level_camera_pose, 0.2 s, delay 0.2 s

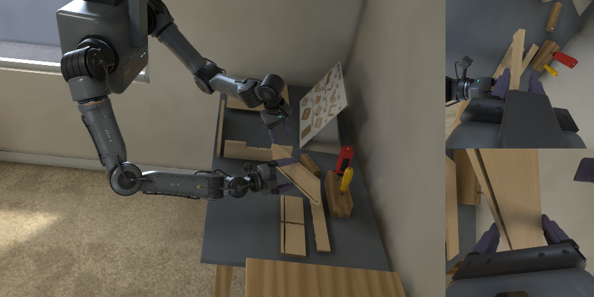R 318 953 1129, 95 -8 31, -16 -95 25, 85. L 271 870 1222, 31 95 10, 90 -32 29, 42. Base. Camera 1192, 5 61 79, 100 -8 0
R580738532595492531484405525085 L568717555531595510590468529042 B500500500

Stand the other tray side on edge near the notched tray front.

R578735536590469529469405493075
